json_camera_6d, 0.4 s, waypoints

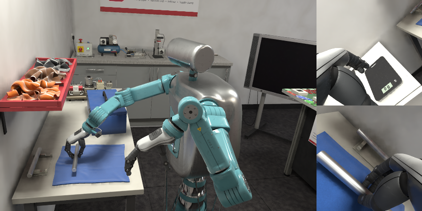R -387 234 1293, -7 92 38, -98 1 -20, 13, tips 15 35 124, 22 62 125, 4 63 125. L -30 188 822, -6 93 37, 98 -2 20, 96, tips 15 12 123, 21 -106 124, 4 -106 125. Base. Camera 768, 6 -93 -37
{"right": {"position": [-0.387, 0.234, 1.293], "rotation": [0.188, 0.384, -0.904, -0.980, 0.009, -0.200], "gripper": 0.013, "thumb": [0.015, 0.035, 0.124], "index": [0.022, 0.062, 0.125], "middle": [0.004, 0.063, 0.125]}, "left": {"position": [-0.030, 0.188, 0.822], "rotation": [-0.194, -0.379, 0.905, 0.979, -0.017, 0.203], "gripper": 0.096, "thumb": [0.015, 0.012, 0.123], "index": [0.021, -0.106, 0.124], "middle": [0.004, -0.106, 0.125]}, "base": [0.000, 0.000, 0.000]}

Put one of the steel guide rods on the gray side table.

{"right": {"position": [-0.378, 0.249, 1.300], "rotation": [0.190, 0.381, -0.905, -0.980, 0.015, -0.199], "gripper": 0.001, "thumb": [0.019, 0.063, 0.111], "index": [0.020, 0.042, 0.117], "middle": [0.004, 0.052, 0.121]}, "left": {"position": [-0.029, 0.187, 0.822], "rotation": [-0.194, -0.379, 0.905, 0.979, -0.016, 0.203], "gripper": 0.096, "thumb": [0.015, 0.012, 0.123], "index": [0.021, -0.106, 0.124], "middle": [0.004, -0.106, 0.125]}, "base": [0.000, 0.000, 0.000]}
